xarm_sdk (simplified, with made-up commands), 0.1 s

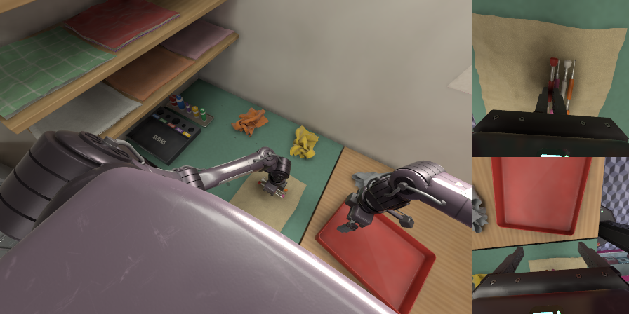R 459 -182 182, 0 0 -100, -100 0 0, 110. L 453 83 29, 0 0 -100, 100 -1 0, 9. Base. Head 35 59. Camera 112 38 839, 41 29 -86, 57 -82 0
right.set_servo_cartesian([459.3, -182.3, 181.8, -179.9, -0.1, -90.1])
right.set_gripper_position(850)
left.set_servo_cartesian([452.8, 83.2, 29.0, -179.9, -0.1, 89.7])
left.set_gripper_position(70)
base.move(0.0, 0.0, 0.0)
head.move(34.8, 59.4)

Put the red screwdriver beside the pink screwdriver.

right.set_servo_cartesian([459.5, -182.5, 181.6, -180.0, -0.1, -90.1])
left.set_servo_cartesian([452.5, 83.1, 29.3, -179.9, 0.0, 89.7])
left.set_gripper_position(247)
base.move(0.0, 0.3, 0.0)
